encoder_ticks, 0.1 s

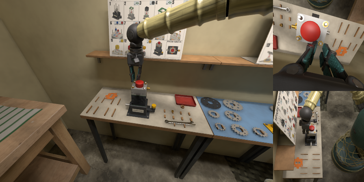R joints 142 17 51 98 -41 -72 67, 688 19 221, 0 1 -100, 21 98 1, 19. Torso joints 443. Camera 138 2 509, 82 2 -57, 2 -100 0
3661,2246,2631,3163,1579,1233,2810,19,443

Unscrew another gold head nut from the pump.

3646,2253,2653,3160,1562,1221,2712,0,443
